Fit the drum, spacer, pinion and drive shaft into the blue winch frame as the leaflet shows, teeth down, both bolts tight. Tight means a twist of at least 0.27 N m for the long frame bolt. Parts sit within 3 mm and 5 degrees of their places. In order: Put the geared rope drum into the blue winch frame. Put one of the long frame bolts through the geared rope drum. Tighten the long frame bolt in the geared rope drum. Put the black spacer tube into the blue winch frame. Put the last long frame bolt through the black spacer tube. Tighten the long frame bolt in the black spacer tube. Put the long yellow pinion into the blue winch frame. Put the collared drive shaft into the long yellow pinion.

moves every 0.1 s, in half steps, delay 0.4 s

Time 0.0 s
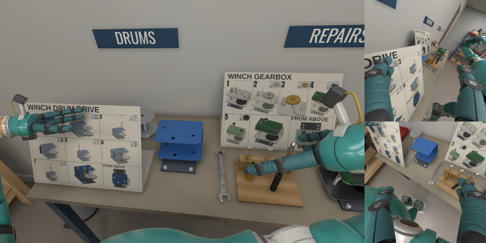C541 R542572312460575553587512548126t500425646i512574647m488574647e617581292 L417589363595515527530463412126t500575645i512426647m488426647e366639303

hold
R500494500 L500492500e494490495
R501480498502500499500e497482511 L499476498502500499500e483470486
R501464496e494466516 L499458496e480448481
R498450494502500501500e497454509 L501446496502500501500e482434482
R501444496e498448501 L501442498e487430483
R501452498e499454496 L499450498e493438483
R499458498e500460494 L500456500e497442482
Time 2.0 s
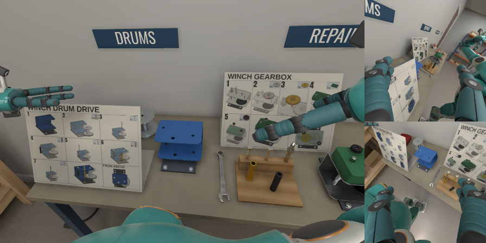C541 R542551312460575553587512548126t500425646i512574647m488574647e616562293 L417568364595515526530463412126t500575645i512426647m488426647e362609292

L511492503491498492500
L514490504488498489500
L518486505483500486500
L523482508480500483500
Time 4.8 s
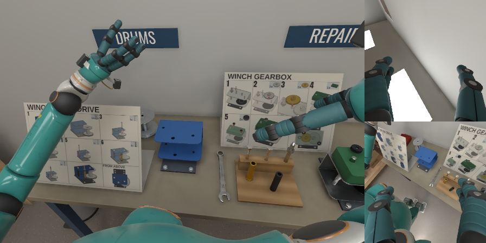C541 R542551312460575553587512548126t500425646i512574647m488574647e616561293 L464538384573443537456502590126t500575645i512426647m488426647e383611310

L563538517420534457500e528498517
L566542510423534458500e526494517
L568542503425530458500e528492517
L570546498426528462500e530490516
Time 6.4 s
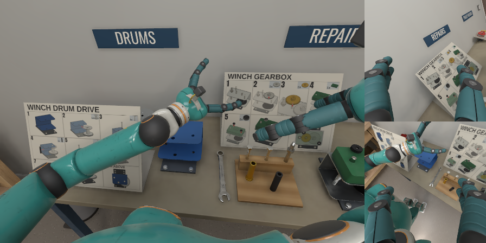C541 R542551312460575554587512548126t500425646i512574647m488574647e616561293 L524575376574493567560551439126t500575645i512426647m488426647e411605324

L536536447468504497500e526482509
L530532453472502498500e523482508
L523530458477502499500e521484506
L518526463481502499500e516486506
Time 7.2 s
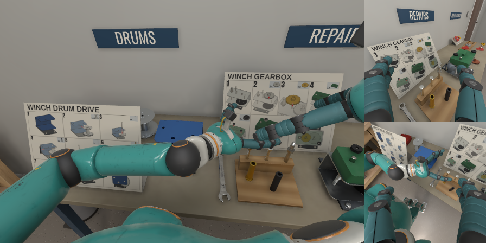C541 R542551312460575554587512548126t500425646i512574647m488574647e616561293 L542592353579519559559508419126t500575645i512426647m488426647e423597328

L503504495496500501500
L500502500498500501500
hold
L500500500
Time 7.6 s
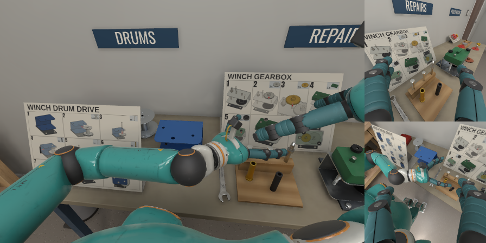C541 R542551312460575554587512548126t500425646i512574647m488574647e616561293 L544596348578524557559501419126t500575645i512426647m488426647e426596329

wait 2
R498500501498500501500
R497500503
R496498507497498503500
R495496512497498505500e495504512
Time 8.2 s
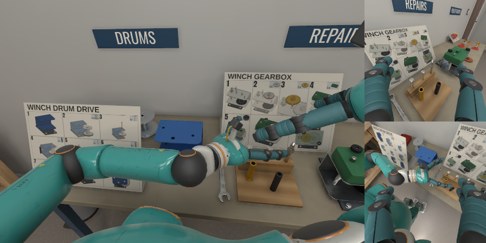C541 R542551312460575554587512548126t500425646i512574647m488574647e616561293 L544596347578524557559500419126t500575645i512426647m488426647e426595329

R494496514495498506500e496508516
R493494517493498506500e496504514
R489494520493498506500e494502516
R487498527492498509500e492508521
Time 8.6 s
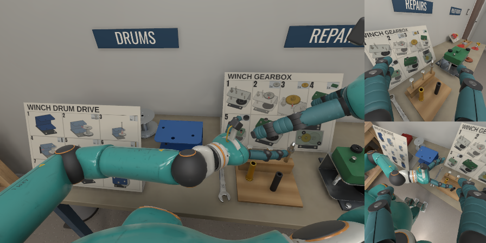C541 R541551313459575552586514548126t500425646i512574647m488574647e616561293 L544596347578524557559500419126t500575645i512426647m488426647e427595329

R484492532492498509500e495504518
R483492534490496509500e491500519
R482498537488496510500e489508526
R479496542490498509500e488508531
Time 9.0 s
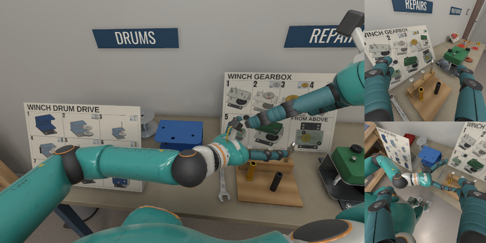C541 R539550317455575547585521549126t500425646i512574647m488574647e615562296 L544597347578525557559500419126t500575645i512426647m488426647e426595329

R476500547490498509500e486504529
R473502550488498508500e486502529
R472506552488500508500e482500530
R469508555488500508500e482500530
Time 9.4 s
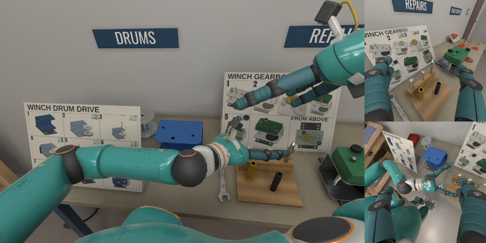C541 R535548325448576540582531549126t500425646i512574647m488574647e613563301 L544596347578524557559500419126t500575645i512426647m488426647e427595329

R467514558487500506500e481500533
R466518560489500503500
R464522561488502502500
R462526561487502500500e476492532
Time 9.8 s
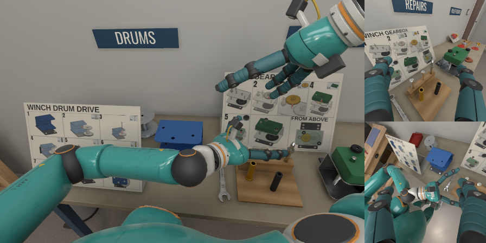C541 R529549336443576532579540546126t500425646i512574647m488574647e609563307 L544596347578524557559500419126t500575645i512426647m488426647e426595329

R463532563489502499500e477490528
R463536563493504496500e474490531
R464544561492506494500e475488528
R465548558493506492500e475486526
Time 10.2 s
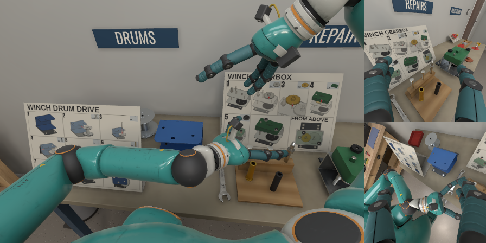C541 R521553349442578524579546542126t500425646i512574647m488574647e604563315 L544596348578524557559500419126t500575645i512426647m488426647e427595329

R471548557495506489500e476484524
R475552556497506489500e474482525
R479554554498506486500e473482523
R484552553500506485500e473480521
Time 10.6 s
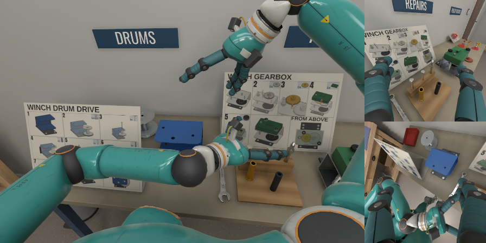C541 R513562362446582520582545536126t500425646i512574647m488574647e598560322 L544596348578524557559500419126t500575645i512426647m488426647e427595329

R490550549499506484500e474478518
R495554545501506483500e474480518
R499548544503506482500e477480515
R504546543503506482500e477478513
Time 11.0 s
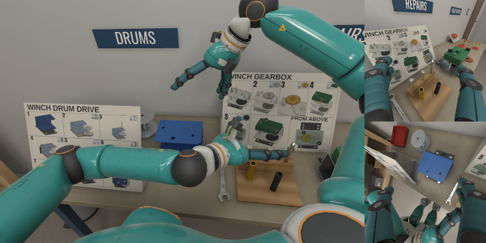C541 R508573375455587519587538531126t500425646i512574647m488574647e592557328 L544596348578524557559500419126t500575645i512426647m488426647e427595329

R510542539503506482500e478480511
R513534538506506484500e481480508
R517534535506504484500e483482507
R517530530506504484500e485484507
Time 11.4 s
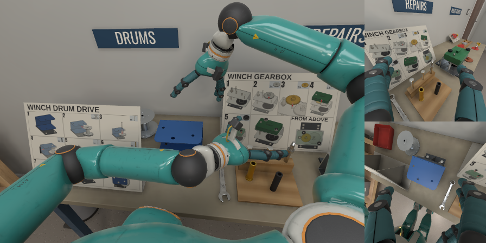C541 R507584385468592521593526527126t500425646i512574647m488574647e586552332 L544596348578524557559500419126t500575645i512426647m488426647e427595329

R519524528506504486500e487484504
R518518526505504488500e487486504
R516514520503502489500e487486504
R515514516503502491500e490490503
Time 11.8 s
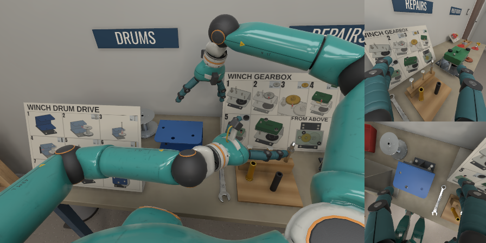C541 R511592393481595525596513524126t500425646i512574647m488574647e582548334 L544596347578524557559500419126t500575645i512426647m488426647e427595329

R510508514504502493500e494492502
R509506510503502495500e496494501
R506506505
hold
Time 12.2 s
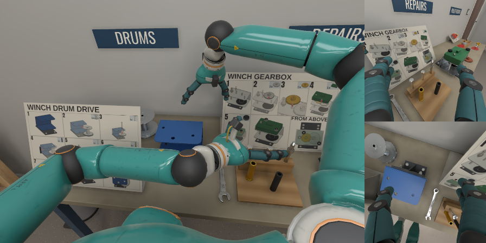C541 R515596398490595528597504522126t500425646i512574647m488574647e579545335 L544596347578524557559500419126t500575645i512426647m488426647e427595329

hold
hold
R500500500
hold
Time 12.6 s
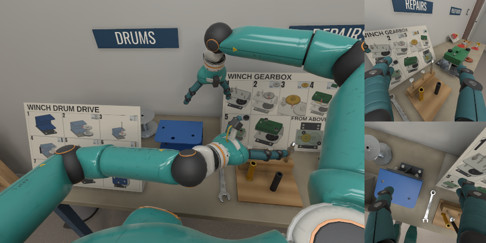C541 R516597400493595530598501521126t500425646i512574647m488574647e578543335 L544596348578524557559500419126t500575645i512426647m488426647e427595329

B502503503
B505509509
B509517516
R492502502499500498500 B512524522
R494500502 B515529527
B517532530
B517533532
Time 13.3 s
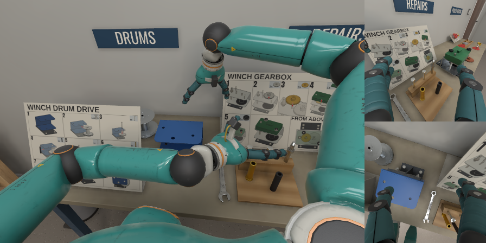C541 R514597401492595530598501522126t500425646i512574647m488574647e575543337 L542596349578525558560500420126t500575645i512426647m488426647e424595329

B516531531
B515528527
B512523522
B509516516
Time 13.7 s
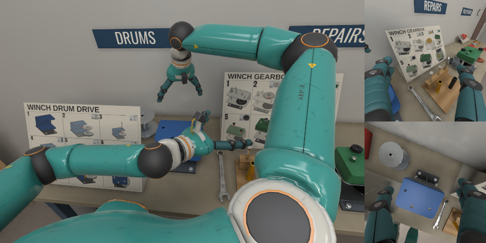C541 R488597408491595529596500530126t500425646i512574647m488574647e555543349 L521596358573524564566500425126t500575645i512426647m488426647e405595329

B505509509
hold
hold
hold
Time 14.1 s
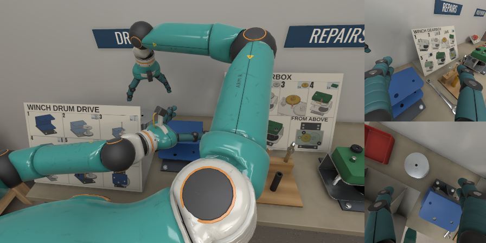C541 R461597413489595528593500537126t500425646i512574647m488574647e534543360 L498596366567524570572500430126t500575645i512426647m488426647e386595327

hold
hold
hold
hold
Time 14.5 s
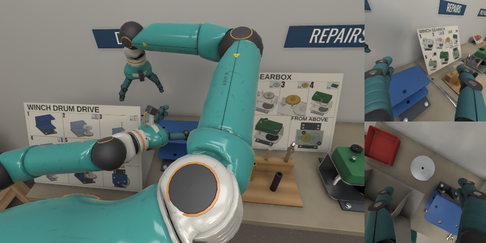C541 R457597413488595528592500539126t500425646i512574647m488574647e529543361 L494596367566524571573500432126t500575645i512426647m488426647e382595327

hold
R495518507 L492514501502496500500t500492500i500508500m500508500e499530488
R487538513 L484528500502492498500t500488500i500512500m500512500e499562472
R480558520 L480538500504492496500t500489500i500511500m500511500e500578462
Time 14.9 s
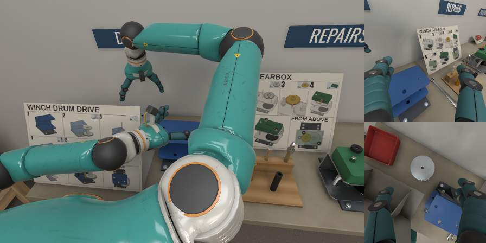C541 R457597413488595528592500539126t500425646i512574647m488574647e530543361 L494596367566524571573500432126t500575645i512426647m488426647e382595327

R477562527 L480538500506490495500t500491500i500511500m500511500e500578458
R478570524500502500500 L478542500504490496500t500493500i500504500m500504500e501578452
R480564524 L480540500504490498500t500494500i500504500m500504500e501570450
R486556520 L484532500504492498500t500495500i500504500m500504500
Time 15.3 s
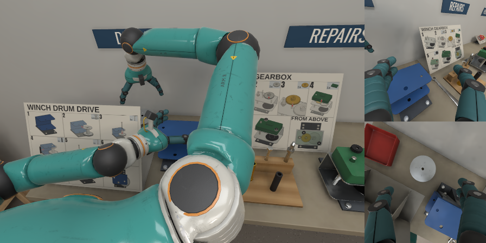C541 R455603415488595528592500539126t500425646i512574647m488574647e528545362 L492600367564523573575500434113t500566646i512436647m488436647e382602324

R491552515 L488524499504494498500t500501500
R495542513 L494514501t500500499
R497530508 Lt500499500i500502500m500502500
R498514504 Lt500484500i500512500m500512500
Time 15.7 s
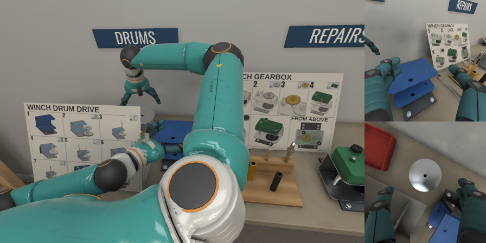C541 R450617421488595528592500538126t500425646i512574647m488574647e521552366 L487609367559519579580500440097t500557646i512442647m488442647e382618314

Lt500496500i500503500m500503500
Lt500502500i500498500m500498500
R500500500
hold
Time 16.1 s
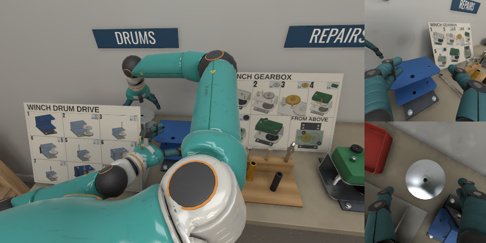C541 R449625423488595528592500538126t500425646i512574647m488574647e518557367 L486611367558517580581500441092t500556646i512446647m488446647e381622311

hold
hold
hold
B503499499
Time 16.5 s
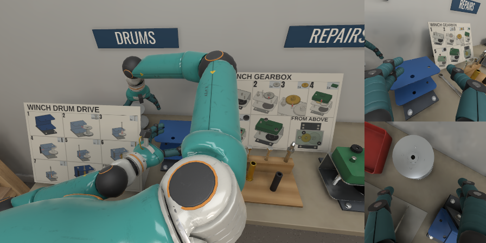C541 R449625424488595528592500538126t500425646i512574647m488574647e518558367 L486611367558517580581500441090t500554646i512447647m488447647e381622311

B514495497
B526491495
R501506510500500500500 B531490494
R501508508 B525492495
B512496497
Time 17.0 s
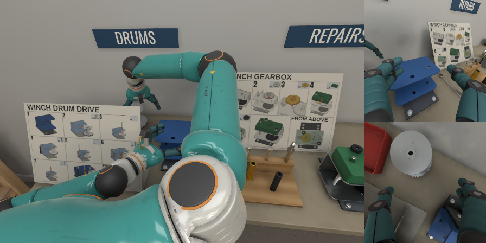C541 R449625424488595528593500538126t500425646i512574647m488574647e518558368 L486611367558517580581500441091t500555646i512446647m488447647e382622311

hold
hold
hold
hold
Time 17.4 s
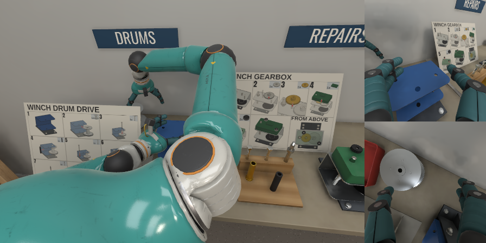C541 R452626437489595528593500536126t500425646i512574647m488574647e520558378 L488612380559518579580500440091t500555646i512446647m488446647e382622324

hold
hold
R498498498
R480502500
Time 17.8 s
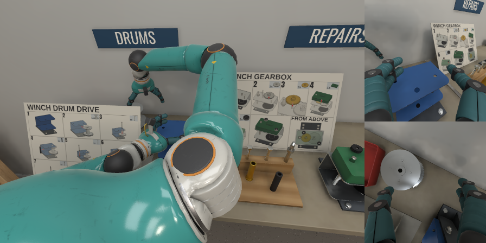C541 R452625436489595529593500536126t500425646i512574647m488574647e521558378 L489611379559517579580500440091t500555646i512446647m488446647e383622325

R460504503502500502500
R448502502
R444500501504500502500
R444504501
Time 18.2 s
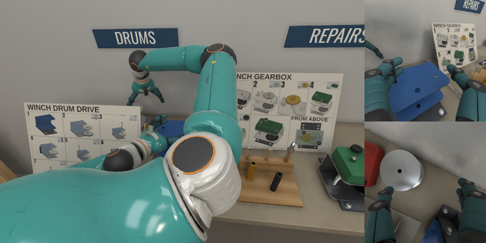C541 R452625436489595529593500536126t500425646i512574647m488574647e520558379 L489611379559517579580500440091t500555646i512446647m488446647e383622325

R452508502
R466514504502500500500
R483518506
R493522507
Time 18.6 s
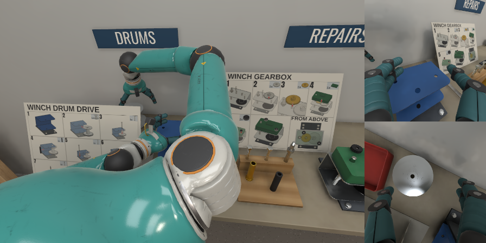C541 R442626437488594531593500536126t500425646i512574647m488574647e512559380 L488611379559517579580500440091t500555646i512446647m488446647e383622325

R497524508
R497526508
R497526508
R497522506
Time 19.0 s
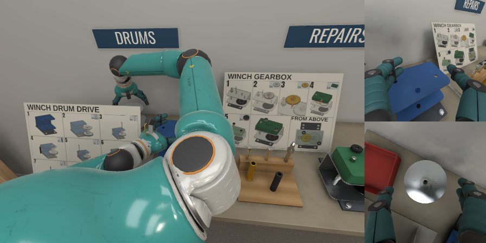C541 R434629437488594532593500536126t500425646i512574647m488574647e504562381 L488611379559517579580500440091t500555646i512446647m488446647e383622325

R497518506
R498510504
R500504500
hold
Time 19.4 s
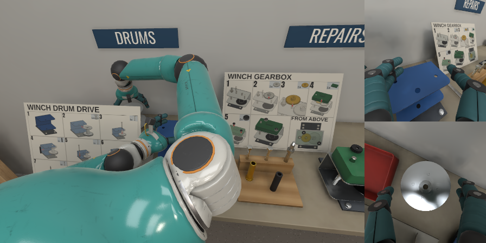C541 R434634439488594532593500536126t500425646i512574647m488574647e502565381 L489611379559518579580500440091t500555646i512446647m488446647e383622325

hold
Rt500504500i500496500m500496500
Rt500505500i500495500m500495500
hold
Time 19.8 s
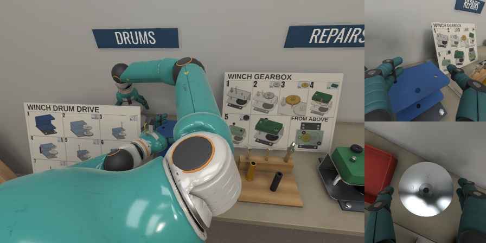C541 R433636440488594532593500536126t500425646i512574647m488574647e501567381 L488611379559517579580500440091t500555646i512446647m488446647e383622325

Rt500504500i500496500m500496500
Rt500504500i500496500m500496500
Ri500496500m500496500
Rt500503500i500496500m500496500
Rt500503500i500496500m500496500
Ri500496500m500496500
Rt500503500i500496500m500496500
Rt500503500i500496500m500496500
Rt500503500i500501500m500496500
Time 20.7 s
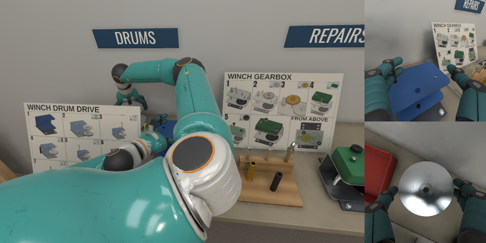C541 R433636440488594532593500536110t500435646i512562647m488562647e501567381 L488611379559517579580500440091t500555646i512446647m488446647e383622325

Rt500503500m500496500
Rt500503500m500496500
Rt500503500m500501500
Rt500506501i500495501m500495501
Rt500524501i500481502m500481501
Rt500540496i500467500m500466498
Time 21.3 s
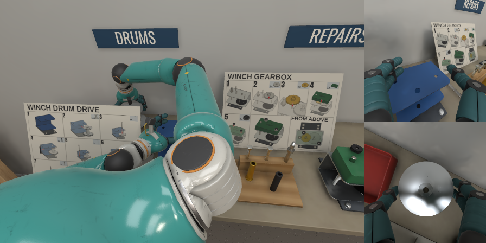C541 R433636440488594532593500536102t500440646i512561647m488557647e501567381 L489611379559517579580500440091t500555646i512446647m488446647e383622325

Rt500545493i500464499m500463497
Rt500545492i500464498m500464496
R502492502t500544492i500464498m500471497
R502484500m500474498
R504476498
R502468496
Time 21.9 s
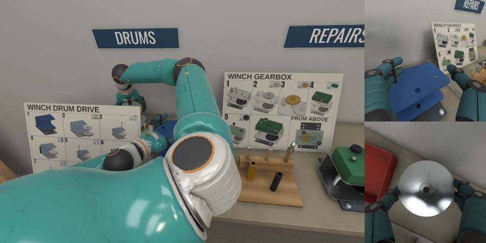C541 R433637440488594531593500536091t500445646i512557647m488549647e501567381 L488611379559518579580500440091t500555646i512446647m488446647e383622325

R501470494
R503472492
R503476494
R502484498
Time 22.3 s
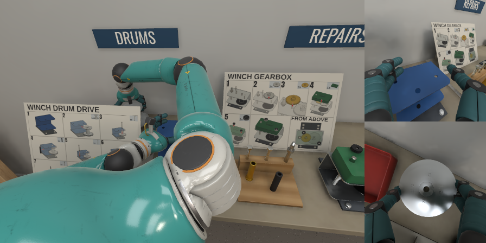C541 R434635440488594532593500536089t500445646i512555647m488546646e502566381 L488611379559518579580500440091t500555646i512446647m488446647e383622325

hold
hold
hold
R503476494 Lt500495500i500503500m500503500
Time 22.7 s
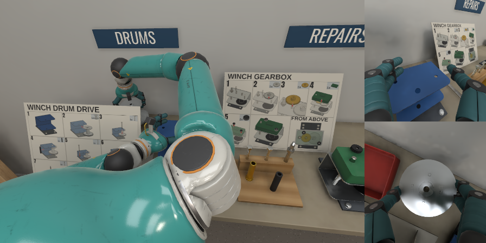C541 R434630439488594532593500536089t500445646i512555647m488546646e504563381 L489611379559517579580500440091t500555646i512446647m488446647e383621325

R509454489 Lt500487500i500511500m500511500
R512440486
R516438484500502500500 Li500511500m500511500
R526438479500508500500 Li500504500m500504500
